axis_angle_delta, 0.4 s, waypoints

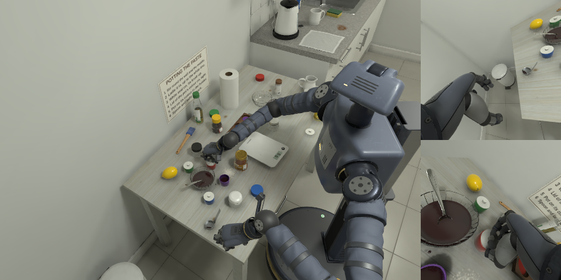R 576 -207 786, 2 0 -100, 93 -37 2, 2, tips 16 34 105, 18 58 107, 7 44 65, -10 42 57, -21 41 52. L 459 280 950, 0 -1 -100, -100 9 0, 66, tips 15 -6 125, 24 -88 126, 7 -87 125, -10 -40 66, -21 -40 59. Base. Camera 441 720 1957, 9 -67 -73, -100 -6 -7

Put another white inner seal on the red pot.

right position: -0.1 -0.2 -0.8; rotation: 0.00 0.11 0.99 9.1; gripper: 0.0; thumb: 0.1 0.2 0.0; index: 0.1 -0.5 -0.1; middle: 0.0 0.0 0.0; ring: 0.0 0.0 0.0; little: 0.0 0.0 0.0
left position: 0.1 -0.1 0.0; rotation: 0.51 0.86 -0.02 0.1; gripper: 6.6; thumb: 0.0 0.1 0.0; index: 0.0 0.0 0.0; middle: 0.0 0.0 0.0; ring: 0.0 0.0 0.0; little: -0.1 0.0 -0.1
base: 0.0 0.0 0.0
